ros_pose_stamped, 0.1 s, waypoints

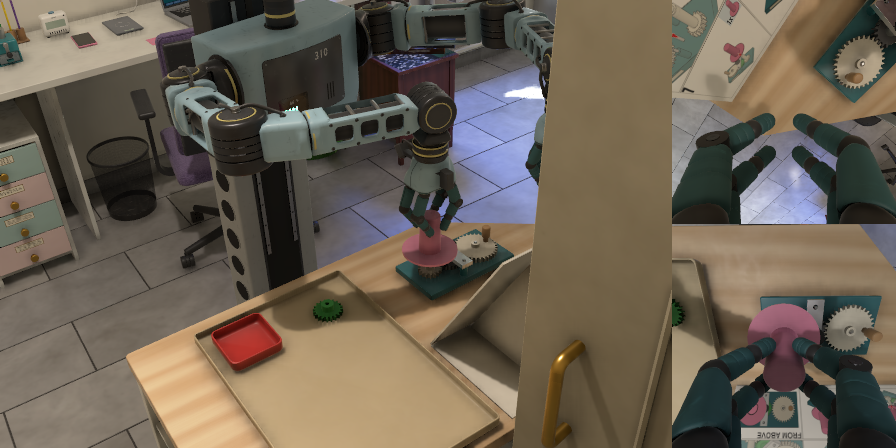R 490 -28 128, 0 -1 -100, 13 99 -1, 14, tips 19 -15 130, 19 16 131, -19 15 131, -19 -15 131. L 577 205 149, 0 0 -100, -86 -50 0, 16, tips 19 16 131, 19 -16 131, -19 -16 131, -19 16 131. Base. Camera 1233 -799 862, -66 50 -56, 64 77 -7
right_pose: {position: {x: 0.4900, y: -0.0283, z: 0.1279}, orientation: {x: 0.064, y: 0.998, z: -0.003, w: 0.003}}
right_gripper: {position: 0.0143}
right_thumb: {thumb_x: 0.0189, thumb_y: -0.0149, thumb_z: 0.1304}
right_index: {index_x: 0.0186, index_y: 0.0156, index_z: 0.1307}
right_middle: {middle_x: -0.0186, middle_y: 0.0154, middle_z: 0.1307}
right_ring: {ring_x: -0.0186, ring_y: -0.0152, ring_z: 0.1305}
left_pose: {position: {x: 0.5775, y: 0.2051, z: 0.1493}, orientation: {x: 0.867, y: -0.499, z: 0.001, w: 0.002}}
left_gripper: {position: 0.0158}
left_thumb: {thumb_x: 0.0186, thumb_y: 0.0159, thumb_z: 0.1311}
left_index: {index_x: 0.0186, index_y: -0.0160, index_z: 0.1311}
left_middle: {middle_x: -0.0186, middle_y: -0.0160, middle_z: 0.1311}
left_ring: {ring_x: -0.0186, ring_y: 0.0161, ring_z: 0.1311}
base: {forward: 0.0000, left: 0.0000, turn_left: 0.000}

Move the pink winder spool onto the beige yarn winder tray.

right_pose: {position: {x: 0.4899, y: -0.0293, z: 0.1414}, orientation: {x: 0.061, y: 0.998, z: 0.000, w: 0.000}}
right_gripper: {position: 0.0000}
right_thumb: {thumb_x: 0.0187, thumb_y: -0.0088, thumb_z: 0.1286}
right_index: {index_x: 0.0186, index_y: 0.0054, index_z: 0.1269}
right_middle: {middle_x: -0.0186, middle_y: 0.0054, middle_z: 0.1270}
right_ring: {ring_x: -0.0186, ring_y: -0.0048, ring_z: 0.1269}
left_pose: {position: {x: 0.5762, y: 0.2038, z: 0.1496}, orientation: {x: 0.864, y: -0.503, z: 0.001, w: 0.002}}
left_gripper: {position: 0.0154}
left_thumb: {thumb_x: 0.0186, thumb_y: 0.0162, thumb_z: 0.1315}
left_index: {index_x: 0.0186, index_y: -0.0157, index_z: 0.1315}
left_middle: {middle_x: -0.0186, middle_y: -0.0157, middle_z: 0.1315}
left_ring: {ring_x: -0.0186, ring_y: 0.0157, ring_z: 0.1315}
base: {forward: -0.0002, left: 0.0003, turn_left: 0.000}
